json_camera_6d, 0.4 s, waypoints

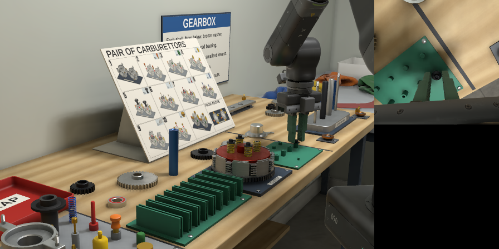R 289 33 1313, -1 97 25, 90 -10 42, 20. Base. Camera 394, 1 -97 -26
{"arm": {"position": [0.289, 0.033, 1.313], "rotation": [-0.433, -0.234, 0.871, 0.901, -0.102, 0.421], "gripper": 0.020}, "base": [0.000, 0.000, 0.000]}

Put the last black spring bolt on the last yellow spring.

{"arm": {"position": [0.288, 0.034, 1.313], "rotation": [-0.433, -0.234, 0.871, 0.901, -0.102, 0.421], "gripper": 0.000}, "base": [0.000, 0.000, 0.000]}
